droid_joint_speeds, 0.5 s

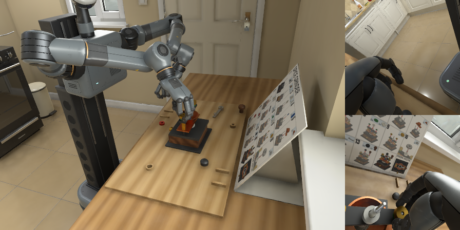R joints 112 64 -106 116 72 -71 100, 608 -129 151, 0 -1 -100, 93 -36 0, 18, tips 17 30 123, 25 65 125, 6 65 124, -13 40 66. L joints 65 86 -63 136 123 -59 -54, 379 119 51, 0 1 -100, 33 94 1, 30, tips 17 -15 108, 27 -78 109, 6 -44 74, -13 -40 66. Torso joints 584. Base. Camera 1003 -778 610, -48 71 -52, 85 53 -7

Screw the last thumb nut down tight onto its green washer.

[0.05, -0.33, 0.02, -0.29, 0.34, -0.52, 0.73, 0.97, 0.002, 0.011, -0.006, 0.000, -0.007, -0.001, 0.000, -0.007, -0.002, 0.000, 0.000, -0.009, 0.00, 0.00, 0.00, 0.01, 0.00, 0.00, 0.01, 0.69, 0.000, 0.000, 0.000, 0.000, 0.000, 0.000, 0.000, 0.000, 0.000, 0.000, 0.000, 0.000, -0.001, 0.000, 0.000, 0.002]
